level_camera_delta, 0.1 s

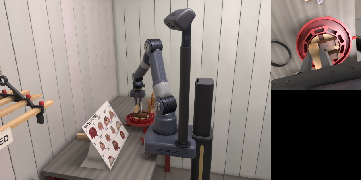R 0 653 1647, 0 100 0, 97 0 -26, 24. Base. Camera 817, -1 31 95, 100 3 0

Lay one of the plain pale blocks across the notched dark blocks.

R502505499500500500488 B500500500
